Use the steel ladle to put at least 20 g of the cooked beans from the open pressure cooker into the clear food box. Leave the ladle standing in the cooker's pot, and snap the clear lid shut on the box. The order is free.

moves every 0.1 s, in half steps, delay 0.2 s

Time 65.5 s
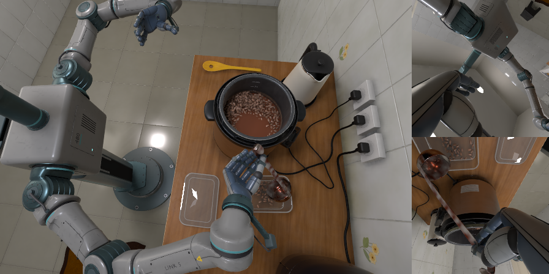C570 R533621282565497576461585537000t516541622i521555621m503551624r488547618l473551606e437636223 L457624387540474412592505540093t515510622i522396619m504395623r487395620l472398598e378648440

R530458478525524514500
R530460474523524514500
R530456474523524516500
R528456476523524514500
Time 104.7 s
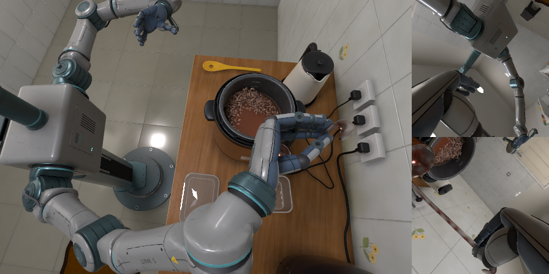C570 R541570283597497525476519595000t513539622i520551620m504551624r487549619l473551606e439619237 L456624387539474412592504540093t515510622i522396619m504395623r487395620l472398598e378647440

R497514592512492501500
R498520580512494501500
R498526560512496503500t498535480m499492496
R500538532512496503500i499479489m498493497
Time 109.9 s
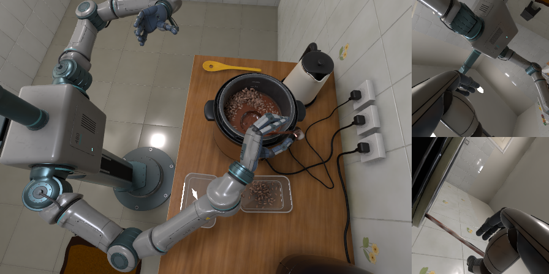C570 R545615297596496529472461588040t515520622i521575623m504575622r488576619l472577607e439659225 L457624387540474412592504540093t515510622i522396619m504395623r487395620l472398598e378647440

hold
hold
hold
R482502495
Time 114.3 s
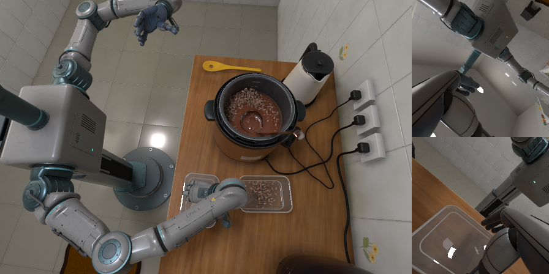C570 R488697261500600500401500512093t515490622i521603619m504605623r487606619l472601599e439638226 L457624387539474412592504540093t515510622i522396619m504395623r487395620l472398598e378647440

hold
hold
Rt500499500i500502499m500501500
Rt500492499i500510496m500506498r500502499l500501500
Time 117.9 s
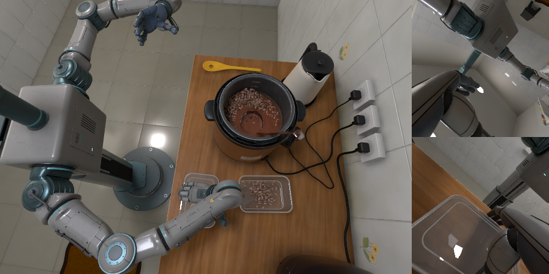C570 R487709261501600500401501512093t515465607i521624605m504626608r487625606l471615588e439645225 L456624387539474412592504540093t515510622i522396619m504395623r487395620l472398598e378648440

hold
Rr500499501
R500504496500496500500
R497504492500486500500
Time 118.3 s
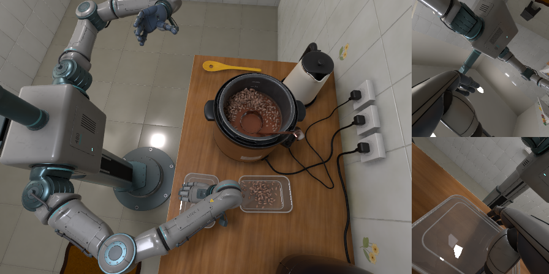C570 R487709261501600500401501512093t515465607i521624605m504626608r487625606l471615588e439645225 L456624387539474412592504540093t515510622i522396619m504395623r487395620l472398598e378648440

R493504486500476502500
R491504483500468502500
R489504481500464500500
R488504479500462500500
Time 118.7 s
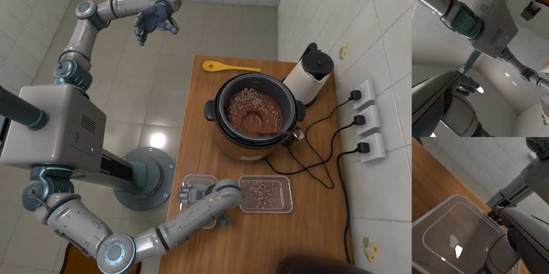C570 R486709259501600500400501500093t516465607i520624605m504626608r487625606l471615588e439643224 L456624387539474412592504540093t515510622i522396619m504395623r487395620l472398598e378648440

R488504479498462502500
R489504481498462502500
R489504481500462502500
R488504479498462502500
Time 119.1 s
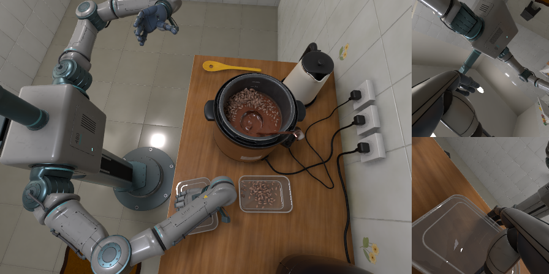C570 R483709255501600500404502473093t516465607i520624605m504626608r487625606l471615588e437639223 L456624387539474412592504540093t515510622i522396619m504395623r487395620l472398598e378648440

R486504479498462502500
R489504481498462500500
R489504481500462502500
R487504481498462502500
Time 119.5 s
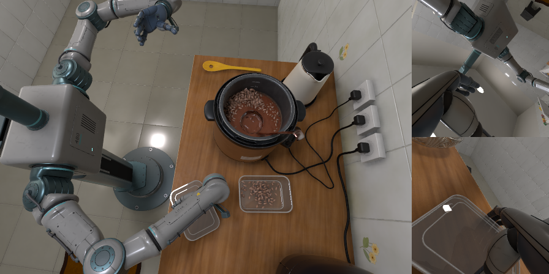C570 R481709251501600501414502448093t517465607i520624605m504626608r487625606l471615588e435635221 L457624387539474412592504540093t515510622i522396619m504395623r487395620l472398598e378648440

R488504479498460502500
R488504479498462502500
R486504479498462502500
R487504481498462502500
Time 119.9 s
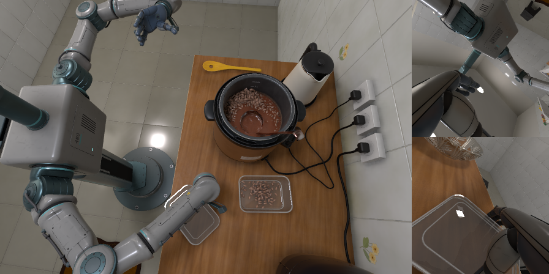C570 R479709247501600501432502427093t517465607i520624605m504626608r487625606l471615588e431631217 L456624387539474412592504540093t515510622i522396619m504395623r487395620l472398598e378648440

R487504481498462502500r501498501
R487504481498462502500
R487504481498462502500e474502476
R488504479498460502500e472502476
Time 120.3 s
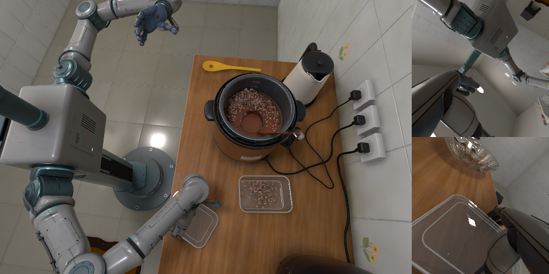C570 R476709243501600502454502411093t517465607i520624605m504626608r487625607l471615588e426629213 L457624387539474412592504540093t515510622i522396619m504395623r487395620l472398598e378648440

R488504479498462500500
R486504479498462500500
R486504479498462502500
R486504479496462502500
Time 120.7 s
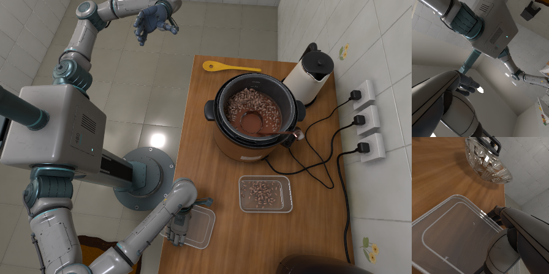C570 R474709238501600502479502402093t517465607i521624605m504626608r487625607l471615588e419629207 L457624387540474412592505540093t515510622i522396619m504395623r487395620l472398598e378648440

R487504481496466500500
R489506485498472500500
R491506491498480502500
hold
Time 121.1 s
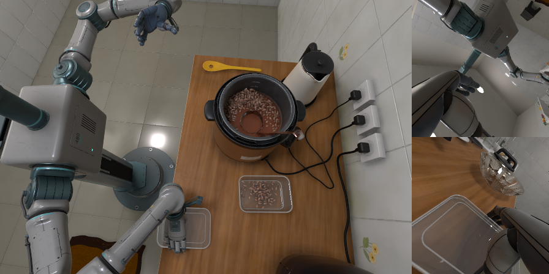C570 R471709234500600502505502400093t517465607i521624605m504626608r488624607l471615588e411630202 L457624387539474412592504540093t515510622i522396619m504395623r487395620l472398598e378648440

R500504498498496500500
hold
hold
R490504499
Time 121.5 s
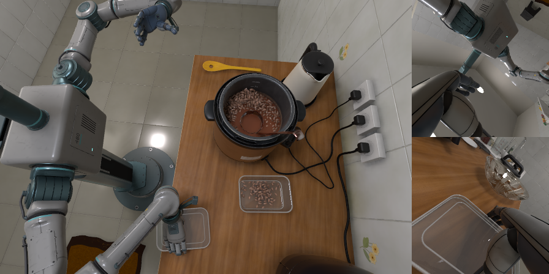C570 R471709234500600502511502401093t517465607i521624605m504626608r488624607l471615588e410631201 L457624387540474412592505540093t515510622i522396619m504395623r487395620l472398598e378648440

R484504497
hold
hold
R498506500
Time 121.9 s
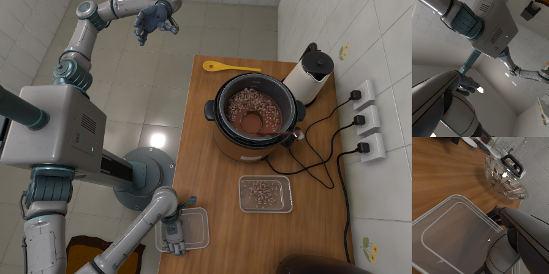C570 R469709233500600502511502401093t517465607i521624605m504626608r488624607l471615588e408631200 L457624387540474412592505540093t515510622i522396619m504395623r487395620l472398598e378648440

hold
Rr500499500
Rt498504503i500498501m500501499r500501499l499503497
Rt498500500i500503497m500504497r500504496l498507492
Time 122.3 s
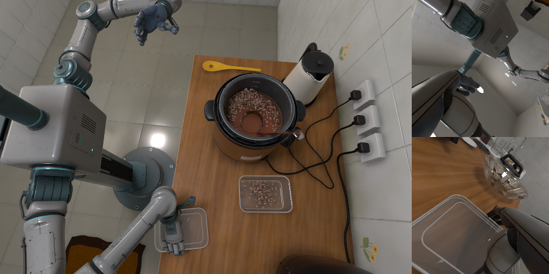C570 R469709233500600502511502401093t517465607i521624605m504626608r488625606l471615588e408631200 L457624387539474412592504540093t515510622i522396619m504395623r487395620l472398598e378648440

R498504500t498498498i500506494m500506495r500507494l497508490
Ri500506495r500507494l498507491
Rt497498498i500504496
R498500500
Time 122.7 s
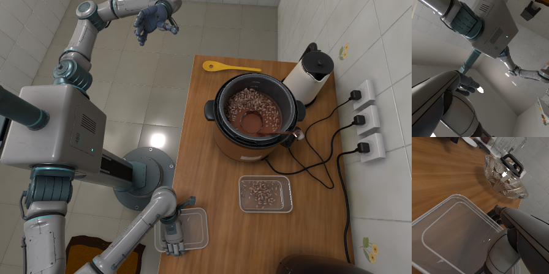C570 R469709233500600502511502401093t516464606i521628601m504630604r488630602l469622580e408631200 L457624387540474412592505540093t515510622i522396619m504395623r487395620l472398598e378648440

R498488500
R500474498t499505504i500494506m500494506r500493506l502496506
R506462496496498496500t501509509i500488511m500488510r500487511l503491512
R513456489493494492500t501512510m500488510l503491511
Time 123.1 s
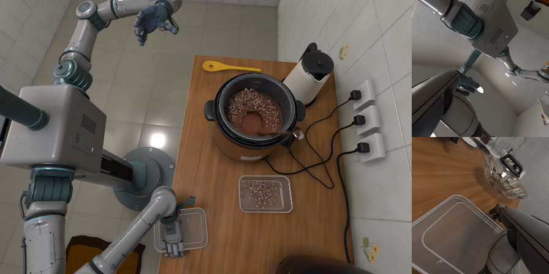C570 R468707233500600502512502401093t514463605i521631598m504632603r488633599l468624576e407630200 L457624387540474412592505540093t515510622i522396619m504395623r487395620l472398598e378648440

R527460480491488485500t501511508i500488510m500488510r500488509l502490511
R536468471486482479500t500510505i500488508m500489508r500488508l501489510
R540472467484480475500t500511505i500487508m500488508r500489508l501489509e475518486
R542472467484480475500i500487507m500487506r500489507l500490507e473524484
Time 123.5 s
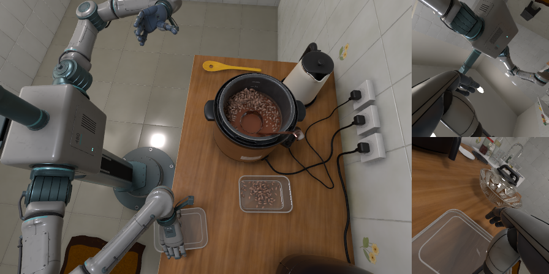C570 R473699230509600497518495402093t515475615i521617611m504618615r488618612l471613590e403629198 L457624387540474412592504540093t515510622i522396619m504395623r487395620l472398598e378648440

R544472465482480473500t500506502i500489505m500488504r500488504l500488507e473530484
R542474465482480473500t500503501i500489504m500488502r500484502l500490506e471536484
R544474465484480473500t500506503i500491503m500487501l501494503
R544474467484478473500t500509502m500488500r500491499l501497501
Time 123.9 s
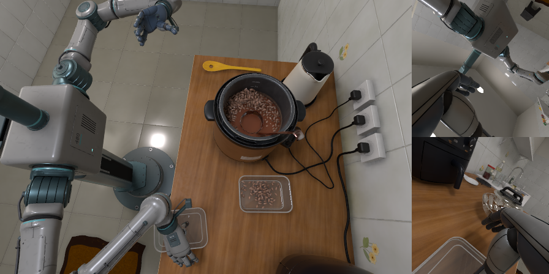C570 R483693222528595487531479407093t515485620i521602620m504602623r488603620l471599600e397635195 L457624387540474412592504540093t515510622i522396619m504395623r487395620l472398598e378647440

R542474467484478473500t500512502m500489500r500491499l501491503
R540476465484480473500t500511500i500490501m500489499r500490500l500492503
R536478465484482473500t500511500i500489501m500488500r500488500l500501500e464578497
R528480466482480473500t500510500i500490501m500495500r500495500l500499501e454580501
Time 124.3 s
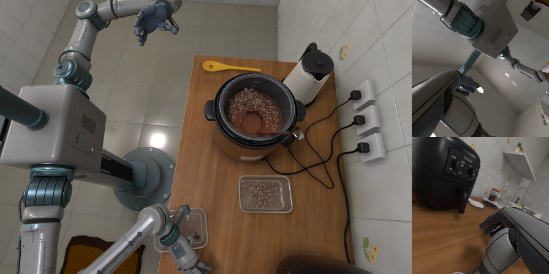C570 R493686215549586484539462416080t515496622i521594622m504588623r488589619l472591603e389649192 L457624387540475412592504540093t515510622i522396619m504395623r487395620l472398598e378647440

R506488469482482473500t500511500i500492500m500495500r500496500l500493502e437598511
R480496471480486471500t500510500i500493500r500497500e417608522
R448506478478488472500t500510500l500492502e395610542
R424514480478490472500t500502500i500497500m500498500l500496501e374596559
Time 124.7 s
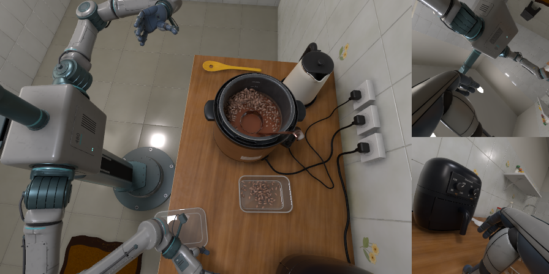C570 R498682208567572481540443428057t515508622i521581623m504579623r488581620l472586605e376669194 L457624387540475412592505540093t515510622i522396619m504395623r487395620l472398598e378648440

R408518481478492472500t501514498i500491500m500495499
R400522481476494472500t500502500i500499500m501500500e363530576
R400522481476494472500t500502499i500499500m500499500e378488565
R400526481478492474500t499497500i500505500m500503500e396460552
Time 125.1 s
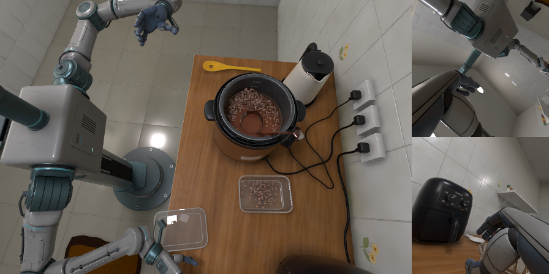C570 R481684202581552475531424442041t516519622i521574623m504575623r488579620l472580607e347684207 L457624387540475412592505540093t515510622i522396619m504395623r487395620l472398598e378648440

R400528481478492474500e418440534
R402526483478492474500i500502500e447424512
R405526487478490474500e471418492
R411526495478488476500e493428480
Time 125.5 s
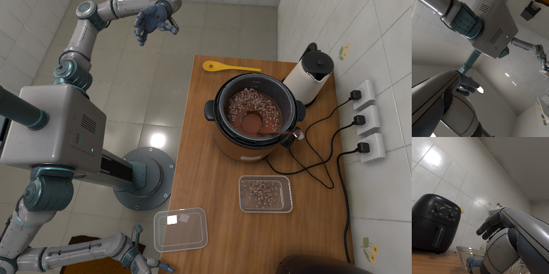C570 R460688198591531471517411458045t515518622i521577623m504578622r488579620l472580607e329672215 L457624387540474412592505540093t515510622i522396619m504395623r487395620l472398598e378648440

R433528515481484485500e508444475
R452532536484480497500e516450473
R470534554486478505500e526450466
R483534565487476511500e535456463
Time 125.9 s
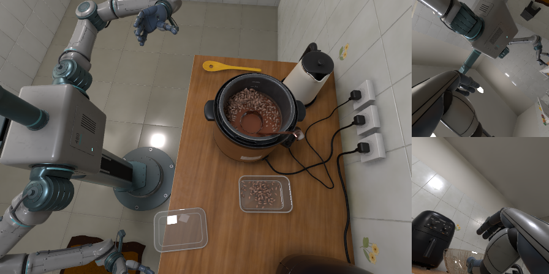C570 R443694199596515477508404475045t515518622i521578623m504578622r488579620l472580607e329658211 L457624387540474412592504540093t515510622i522396619m504395623r487395620l472398598e378648440

R489534571487476515500e528470474
R491534573489476517500
R489532575487474517500
R489532571487474517500
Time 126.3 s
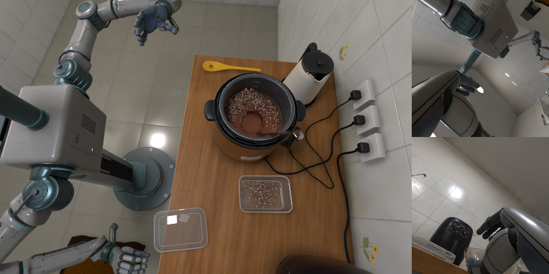C570 R439701214597522492521403488045t515518622i521578623m504578622r488579620l472580607e335651205 L457624387540475412592505540093t515510622i522396619m504395623r487395620l472398598e378648440

R491528563489478515500
R493522547493484511500
R496512526496490506500
R499504508498496502500
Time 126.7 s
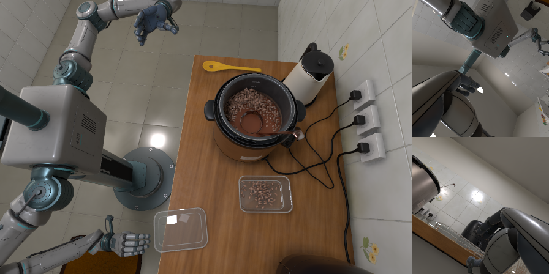C570 R436708229594533505533405500045t515518622i521578623m504578622r488579620l472580607e338649203 L457624387540474412592504540093t515510622i522396619m504395623r487395620l472398598e378648440

R500500500
hold
hold
hold
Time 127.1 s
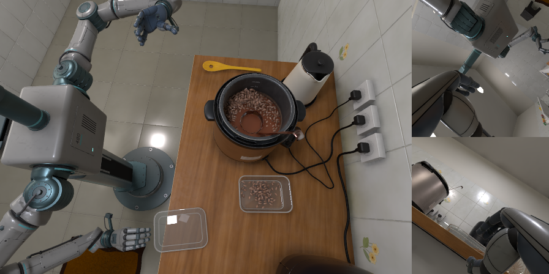C570 R436709231594534507534406503045t515518622i521578623m504578622r488579620l472580607e338648203 L457624387539474412592504540093t515510622i522396619m504395623r487395620l472398598e378648440

hold
R502502498
hold
hold
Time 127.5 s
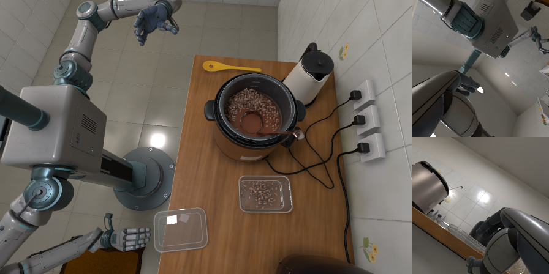C570 R436709231594534507534406503045t515518622i521578623m504578622r488579620l472580607e338648203 L457624387540474412592504540093t515510622i522396619m504395623r487395620l472398598e378648440

hold
R508498501
R518496501500498500500
R528496500
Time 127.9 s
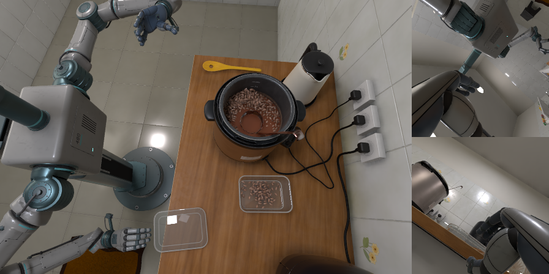C570 R436709231594534507534406503045t515518622i521578623m504578622r488579620l472580607e339649202 L457624387540474412592504540093t515510622i522396619m504395623r487395620l472398598e378648440

R532496500500498500500
R534494501500498500500
R534496501500498500500
R530496500500498500500
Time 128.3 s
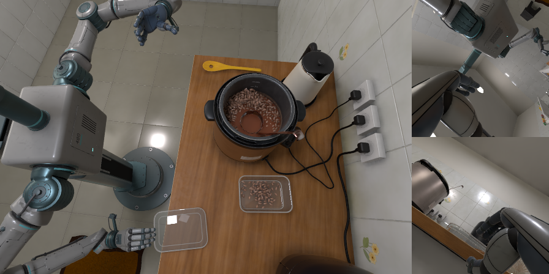C570 R443708231594534509534406503045t515518622i521578623m504578622r488579620l472580607e343650200 L457624387540474412592505540093t515510622i522396619m504395623r487395620l472398598e378648440

R522496500
R510498501
hold
R500500500
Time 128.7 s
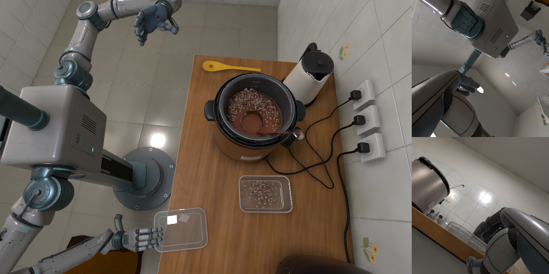C570 R448707231593534510534406504045t515518622i521578623m504578622r488579620l472580607e346652199 L457624387540474412592505540093t515510622i522396619m504395623r487395620l472398598e378648440

Rt500505500i500495500m500496500r500495500l500496501
hold
Ri500495500m500496500r500495500l500495501
Rt500503500i500496500m500496500r500494500l500495500
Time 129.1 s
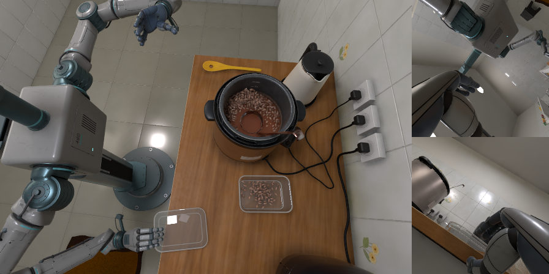C570 R448707231593534510534406503041t515520622i521575623m504576622r488576620l472578607e346652198 L457624387540474412592504540093t515510622i522396619m504395623r487395620l472398598e378648440

Rt500503500i500496500m500496500r500494500l500495500
Ri500496500m500496500r500494500l500495500
Rt500503500i500496500m500496500r500494500l500493500
Rt500503500i500496500m500496500r500494500l500493500
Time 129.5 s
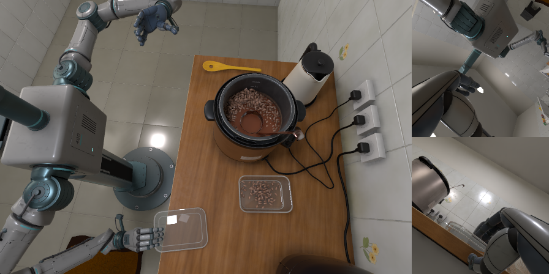C570 R448707231593534510534406504032t515524622i521570623m504571622r488569620l472572608e346652198 L457624387540474412592504540093t515510622i522396619m504395623r487395620l472398598e378648440

Rt500504500i500496500m500496500r500494500l500494500
Ri500495500m500496501r500494500l501496500
Rt500504500i500495499m500496500r500494500l501496500
Rt500504500i500495499m500496500r500494500l500496500
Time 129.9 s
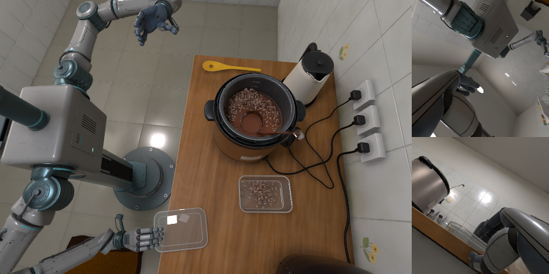C570 R448707231593534510534406504024t515527622i521565623m504567622r488562620l472564608e346652198 L457624387540474412592504540093t515510622i522396619m504395623r487395620l472398598e378648440

Rt500504500m500495500r500499500l500496500
Rt500504500i500499500m500495500l500496500
Rt500504500m500495500r500500499l500496500
Rt500505500m500499500l500495499
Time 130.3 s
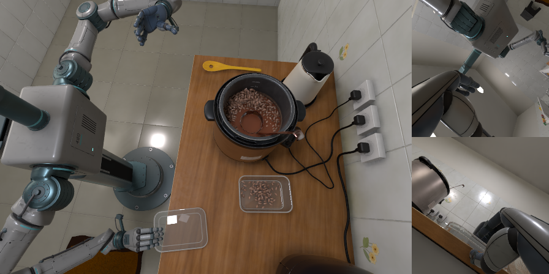C570 R448707231593534510534406504014t515532622i521561622m504561623r488559620l472559608e346652199 L457624387540474412592504540093t515510622i522396619m504395623r487395620l472398598e378648440

Rt500505500i500498500
Rt500504500i500501500m500500499
Rt500504500i500503500
Rt500506498i500498500m500496499r500498499l500505501
